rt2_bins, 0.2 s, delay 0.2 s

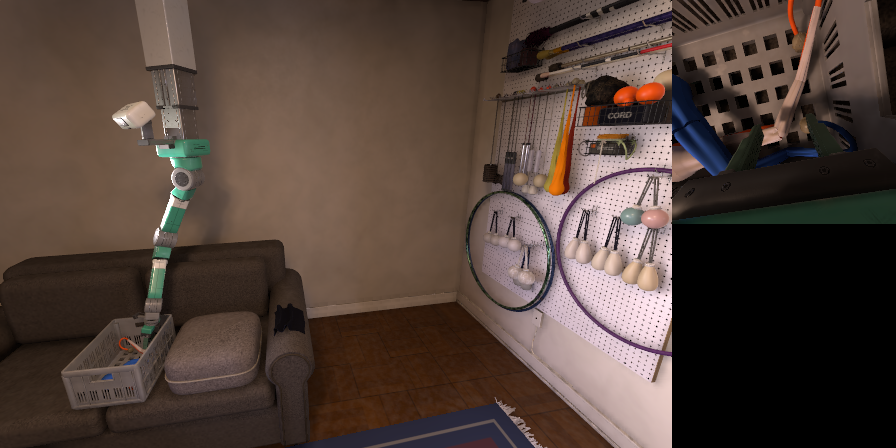R 251 -186 539, 11 -26 -96, -92 -39 0, 60. Base. Camera 1293 1149 1552, -92 -27 -27, -27 96 -2

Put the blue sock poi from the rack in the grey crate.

0 130 128 160 128 128 128 116 128 128 128
